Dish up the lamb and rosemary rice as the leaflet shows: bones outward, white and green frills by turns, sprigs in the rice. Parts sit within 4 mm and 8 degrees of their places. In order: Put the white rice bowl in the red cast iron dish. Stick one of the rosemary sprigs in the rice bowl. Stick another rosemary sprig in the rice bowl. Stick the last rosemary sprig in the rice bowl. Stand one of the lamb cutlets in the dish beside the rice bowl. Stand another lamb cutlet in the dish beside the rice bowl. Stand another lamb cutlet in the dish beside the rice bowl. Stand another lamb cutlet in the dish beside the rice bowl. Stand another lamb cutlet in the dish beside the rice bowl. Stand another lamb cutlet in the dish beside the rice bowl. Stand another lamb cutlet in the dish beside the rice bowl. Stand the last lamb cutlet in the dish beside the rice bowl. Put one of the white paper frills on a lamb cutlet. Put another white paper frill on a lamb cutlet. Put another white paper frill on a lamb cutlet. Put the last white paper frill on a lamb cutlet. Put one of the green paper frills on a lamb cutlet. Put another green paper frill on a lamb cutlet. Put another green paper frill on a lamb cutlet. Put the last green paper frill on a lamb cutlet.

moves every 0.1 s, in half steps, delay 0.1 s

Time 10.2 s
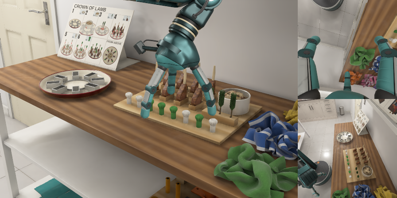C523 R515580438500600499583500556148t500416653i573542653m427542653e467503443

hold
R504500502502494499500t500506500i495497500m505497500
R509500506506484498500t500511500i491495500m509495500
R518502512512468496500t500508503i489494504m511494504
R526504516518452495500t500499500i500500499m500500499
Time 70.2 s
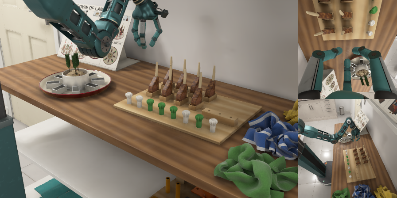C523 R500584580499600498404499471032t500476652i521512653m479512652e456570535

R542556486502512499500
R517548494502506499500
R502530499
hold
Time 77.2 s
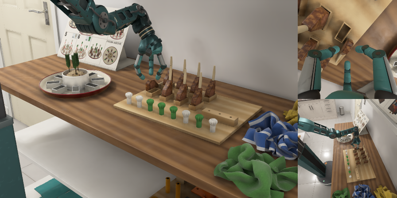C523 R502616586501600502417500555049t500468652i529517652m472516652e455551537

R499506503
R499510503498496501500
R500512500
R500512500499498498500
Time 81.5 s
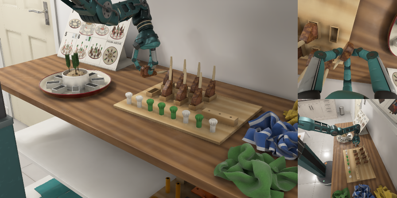C523 R497610587499600503449497586020t500478653i514508650m486508650e458544542

R494510502509582501500
R496512501510582498500
R502512499508582499500t500516493i494497496
R504512499509582501500i498498499m508495495
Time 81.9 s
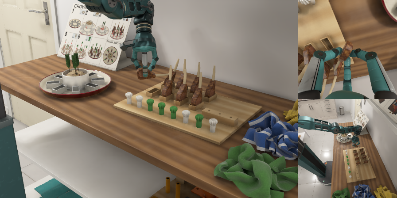C523 R496613588503599509504490599016t500476653i510506648m487507649e462536545

R506506500509582501500
R504504499505582502500
R504500499504580505500i498498499m507494496
R505498496502582506500i498498499m507494496
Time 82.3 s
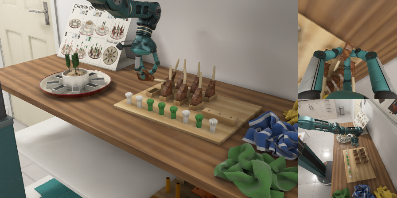C523 R497614588509599511558486580017t500477653i510506648m487507649e467534544

R503498492501582508500i498497499m507493496
R505496492499580509500i498497499m507493495
R507492491497580510500i498497499m507493495
R506490489496580512500i498497499m507492495
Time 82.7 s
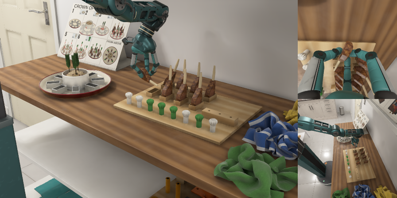C523 R498614586509599506593490536017t500477653i510506648m487507650e470537539

R506490487495580510500i499497499m506492495
R507490484495580508500t500517492i499497499m506492495
R507486484497582508500i499497499m506492495
R510484481498582505500i499497499m506491495
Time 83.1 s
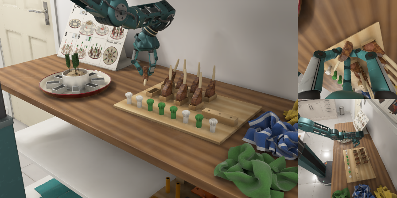C523 R499612584504600499598496480017t500477653i510506648m487507650e471544533

R510486481498582501500i499496499m506491495
R509488479498582501500i499496499m506491495
R508490477497582499500i500496499m506491495
R510492475499580498500i500496499m506490495
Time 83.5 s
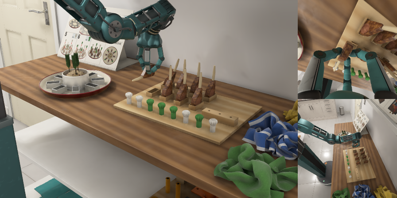C523 R501609580501600497570497429017t500477653i510506648m487507650e467555523

R510496477499580498500t500518492i500497499m505490495
R511502474502580499500i501497500m505490495
R516514475502576499500i501497500m505490495
R517526476502566499500i501497500m505490495
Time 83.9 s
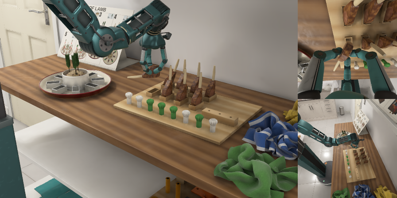C523 R504608575500600497521497402017t500477653i511506648m487507650e461563516

R513536484502544499500i501497500m505490495
R507538491502522499500i501497500m505490495
R503526497i502497500m505489495
Ri502497500m505489495
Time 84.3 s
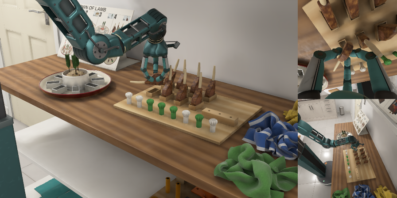C523 R506615572499600498494498400017t500477653i511506648m487507650e457567511

Ri502497500m505489495
Ri502497501m505489495
R498500501499500498500i502497501m505489495
R497502499501508497500i503497501m505489495
R497504497504518494500i503497500m505489495
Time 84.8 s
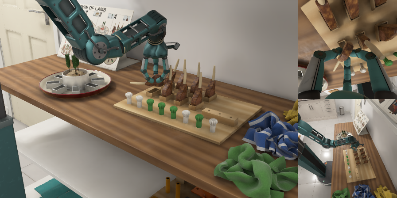C523 R506616572500600498494498400017t500477653i511506649m487507650e457567511

R494506496506524493500i503496500m505489495
R492508495507526491500i503496500m505489495
R492508495507528491500i503496501m505489495
R492508495507530491500i503496501m505489495
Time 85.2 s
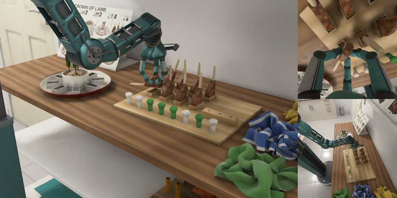C523 R505617571505600502479503402017t500477653i511507649m487507650e452570507

R494508496507530491500i503496501m505489495
R494510496507526491500t499518492i503496500m505489495
R497510497504516494500t499518492i503496500m505489495
R497512499t499518492i503496500m505489495
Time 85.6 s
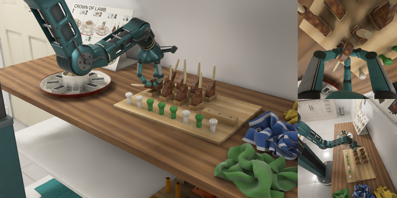C523 R504619571512599505460510409018t500477653i512507649m487507650e446574503

R500512500i503495500m505489495
R500514500i503495500m505489495
R500510500i503495500m505489495
R500500500t499518491i503495500m505489495
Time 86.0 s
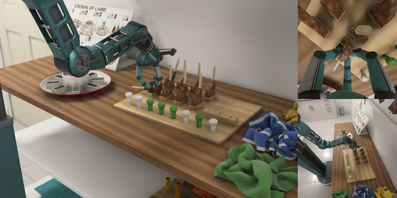C523 R504621570513599506458511410018t500477653i512507649m487507649e445574503

Ri503495501m505489496
Ri503495500m505489495
Ri502495500m505489495
Rt499518492i502495500m505489495
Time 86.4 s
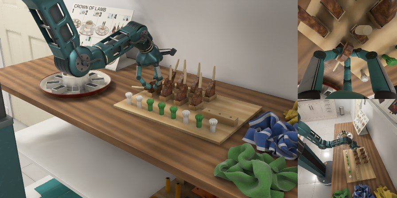C523 R504621571513599505458510410018t500477653i512507649m487507649e445574503

Rt499518492i502495500m505489495
Rt499515493i501497500m506493496
Rt500507497i501498500m502496498
Rt500499500m499500500
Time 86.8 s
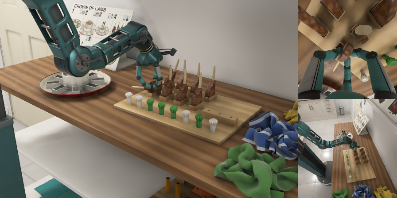C523 R504621570513599505458510410018t500477653i512507649m487507649e445574503

Rt500499500i501501500
R499500498t500499499i502501500m498501500
Rt500499499i503502500m498501500
Rt500497500i506503501m495503501
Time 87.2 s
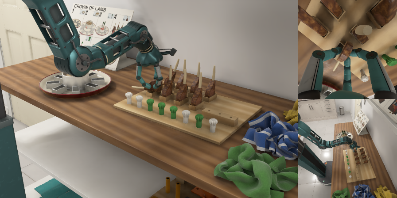C523 R504621570513599505458510410021t500474653i513507649m486508649e445574503

Rt500497500i510506502m491505502
Ri508505503
Rt500500499i506504502m494503502
Rt500501500
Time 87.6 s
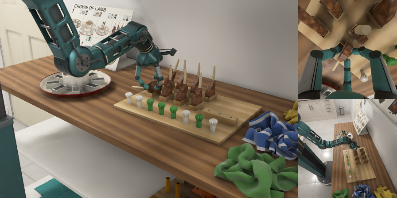C523 R504621570513599505458510410035t500471653i521512651m479512651e445574503

Ri502501501m498501501
hold
hold
R500482500t500502500i499499500m501500500
R500464500
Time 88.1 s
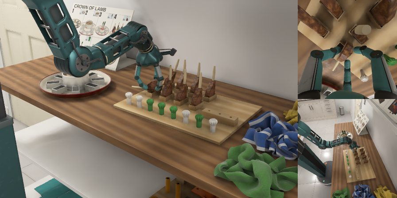C523 R504621570513599505458510410039t500472653i524514652m476514652e445574503

R499454503497498499500t500505498i494497498m506497498
R493458505494496496500t500503500i498499500m501499500
R484466513482490488500t500503499i498499499m502499499
R472480522468482478500t500506498i493496497m506496497
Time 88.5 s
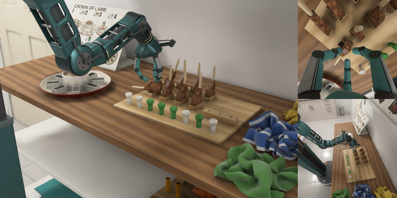C523 R503612571515599503460509409032t500476652i521512652m479512651e445573504

R458494531455474468500t500500501i500500501m499500500
R448504537446468461500t500504499i495497499m504497499
R443508537444466455500t500497501i503502502m497502502
R446512532448466454500t500498501m499501502
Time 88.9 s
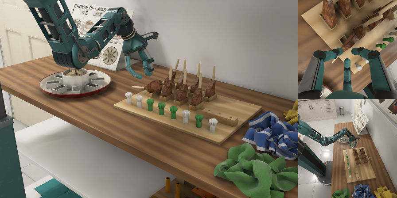C523 R495611576540589477477485404025t500479651i518510651m482511650e441571513

R457518521459470460500t500497501
R468522517470476471500
R482528509483484483500
R493532503493492492500
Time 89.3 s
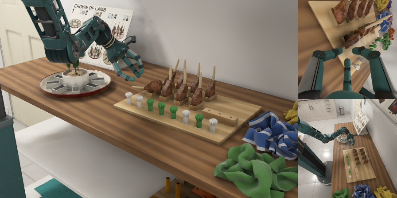C523 R487614581566567466489463408030t500477652i520512652m480512652e434570519

R499524498
R500510500
hold
hold
hold
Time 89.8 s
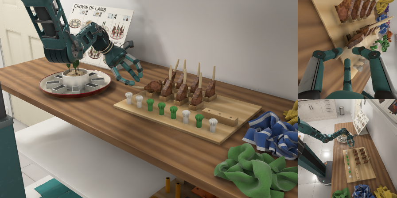C523 R487617581568565466491462408030t500476652i520512652m480512652e433570519

R500504500
R500510500498500501500
R500512500
R500512500
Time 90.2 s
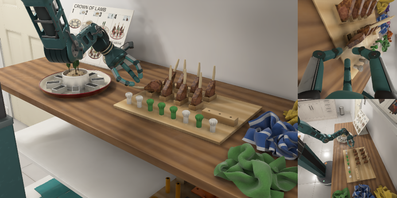C523 R487619581568565466491461408030t500476652i520512652m480512652e433570519

R500512500
R500512500
R500512500
R500512500
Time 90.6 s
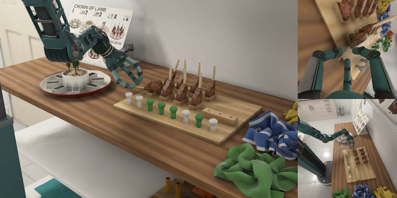C523 R487621581568565466491461408030t500476652i520512652m480512652e433569520

R500512500
R500512500
R500512500
R500512500
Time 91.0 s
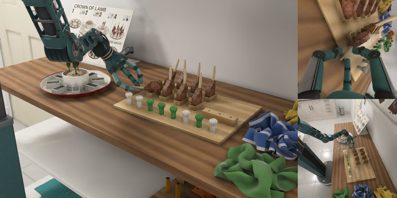C523 R487624581568565466491461408030t500476652i520512652m480512652e433569520

R500510500
R500512500
R500508500
hold
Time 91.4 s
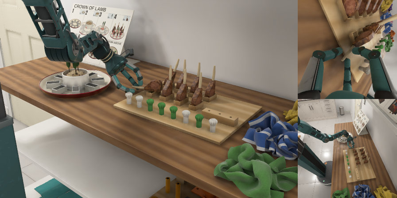C523 R487626581568565466491461408030t500476652i520512652m480512652e433569521

hold
Rt500504500i497498500m503498500
R500498500t500505500i496498500m504498500
Rm504497500
Rt500505500i496498500m504497500
Rt500505500i496498500m504497500
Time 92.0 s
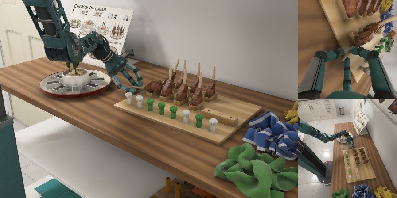C523 R487626581568565466491462408023t500481652i517510652m483510653e433569521

Rt500505500i496498500m505497500
Rt500505500i496498500m505497500
Rt500505500i500500501m505497500
Rt500501500i499500500m501499500
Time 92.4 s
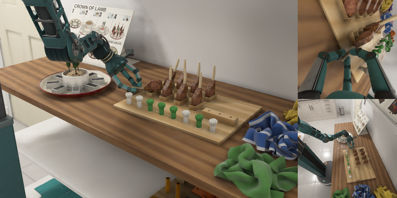C523 R487626581568565466491462408013t500486653i514508653m488507653e433569521

Rt500505497i493496496m507496496
Rt500508495i487493493m512493492
Ri489494494m510494494
Rt500508496i489493494m511494493
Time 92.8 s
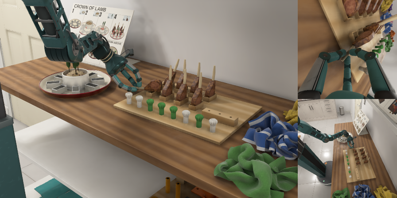C523 R487626581568565466491462408010t500488652i513507652m489506652e433569521

Rt500510495i488493493m512493492
R500502500t500511494i486492492m515492490
R500492500t500512493m516491490
R500482500
R500466500
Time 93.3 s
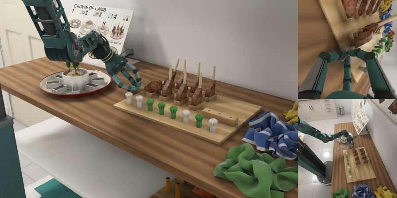C523 R487625581568565466491461408007t500488652i510506651m490506652e433569521

R500452500i490494494
R500436500i492495496
R499426498t500512494i495497497m516490490
R500420500t500508496i500500501m511492493
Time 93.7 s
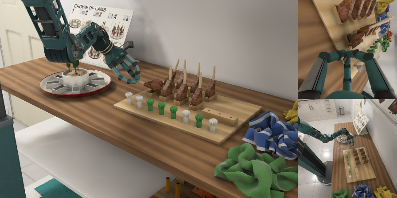C523 R487616581568565466491462408004t500488651i506504649m490506652e433570519

R502422499t500509495i499499499m512491492
R500430500t500511494i497498498m514490491
R500442500t500512493i494496496m515489489
R501456502m515489490
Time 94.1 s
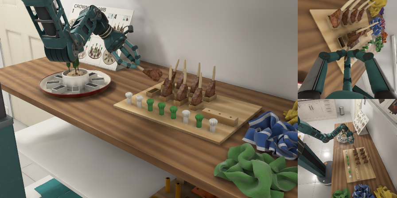C523 R487601581567566466491462408005t500488651i507504650m490506652e433569520

R500470500i494496497m515488490
R500484500t499512494i495497497m514488490
Rt499512494m514488490
Rt499512494m514487489
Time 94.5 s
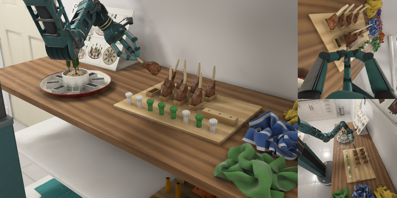C523 R487594581567566466491462408004t500489651i507504650m490506652e433568522

Rt499512494m514487489
Rm514487489
Rt499512494i496497498m513487490
Rt499512494m513487490
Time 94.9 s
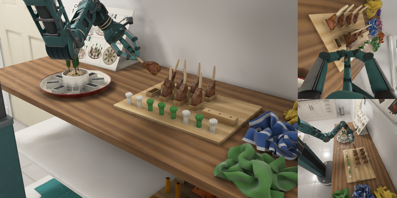C523 R487594581567565466490462408004t500489651i507504650m490506651e433568522

R493494503507502506500t499512494i496497498m513487490
R483490506515508516500t499513493m514486489
R468482512526516529500t499513493i496497498m514486489
R456476519533520541500t499512493i496497498m513486489
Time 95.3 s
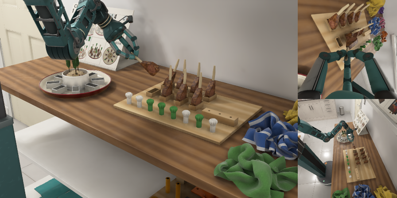C523 R485593582563570468490466407004t500489651i507504650m490506651e434568523

R439466526537520552500t499511494i498498499m512487491
R425460527538514558500t499513493i497497498m513486489
R411452530532502556500t499513493m513486489
R401448532526488550500t499512493i497498498m513486489
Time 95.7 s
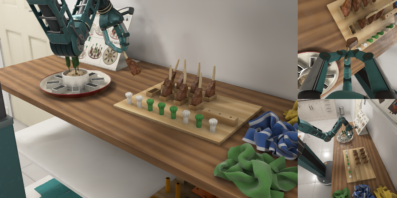C523 R473587587532593482486486402004t500489651i507504650m490506651e437566525

R393444533520474540500t499512493m513486489
R386442533516462530500t499512493i498498498m513485489
R381442535512452521500t499512494i498498499m513485490
R378446534511446513500t499512493i498498499m513485489
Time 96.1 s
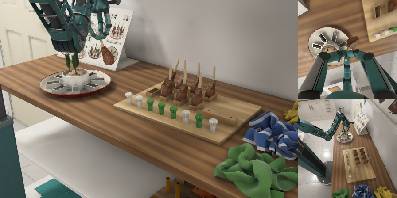C523 R451577594505600500504499400004t500489651i507504650m490506651e437564529

R379452532513440506500t499512493i498498499m513485489
R381462531516436502500t499513493i498498499m513485489
R383478526517434500500t499512493i499499499m513485489
R388496522515434501500t499512493m513485489
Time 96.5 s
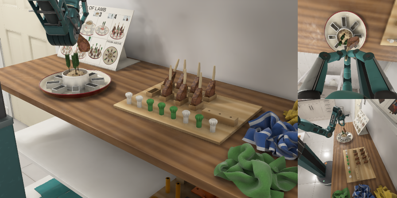C523 R426567601498600509543509410004t500489651i508504650m490506651e430560535

R403518514507444502500t499512493m513485489
R419538506499458503500t499512493i499499500m513485489
R434562496488472502500t499512494i499499500m513485489
R446584489478482500500t499512494i499499500m513485489
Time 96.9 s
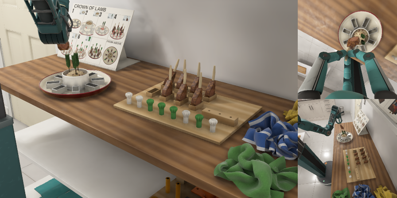C523 R405569604493599513574514434004t500489651i508505650m490506651e424559536

R460600485475490497500t499512493i499498499m513485489
R472604483479496495500t499513493i499498499m513485489
R485588489488500496500t499513493m513485489
R495562493495500498500t499512494i499499500m513485489
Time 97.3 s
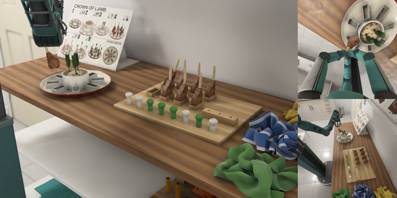C523 R396588601495600497580502440004t500489651i508505650m490506651e420561533

R501528497t499512494i499499500m513485489
Rt499510495i500499500m511487491
Rt499508495i501500500m509489493
Rt499509495i501500500m509489493
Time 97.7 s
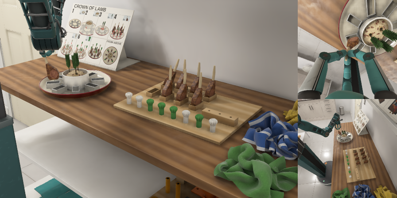C523 R396597600496600494580500440005t500489651i508505650m490506651e419563531

R501500502501502502500t499509495m510488492
R499502503500504506500t499509495m511489492
R499506503499506513500t499506497i495497497m508492495
R501508502500506511500t500505498i497498498m506494496
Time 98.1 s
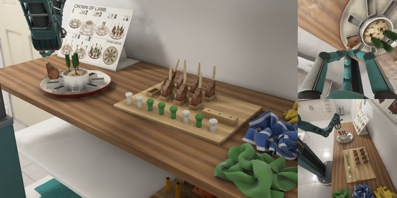C523 R396597600494600494579502439005t500489651i509505651m490506651e420563531

R502510499t499505498i499499499m507493496
R500512500t499507497i498499499m508491494
R498512501t499508496i496498498m510490493
R499512498t499508496m510490493
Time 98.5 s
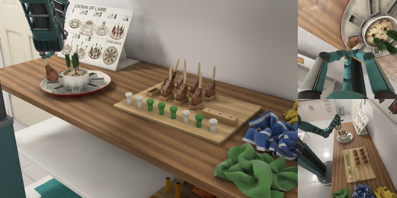C523 R396599600489599495578505437005t500488652i508505650m490506652e421564530

R499512498t499508496m510490493
R500512500t499508496m510490493
R500510500t499508496m510490493
R500512500t499508496m510490493
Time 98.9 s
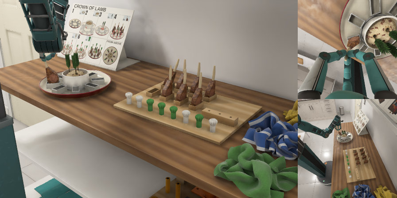C523 R395602600489599495578505437005t500489651i507504650m490506652e421564529

R500512500t499508496m510490493
R500512500t499508496m510490493
R500510500t499508496m510490493
R500512500t499508496i497498498m510490493
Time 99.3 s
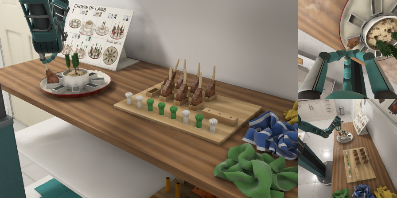C523 R395604600489599494578505437005t500489651i507504650m490506652e421565529

R500512500t499508496m510490493
R500510500t499508496m510489493
Rt499509496m510489493
R502506499t499510495i495497497m512488492
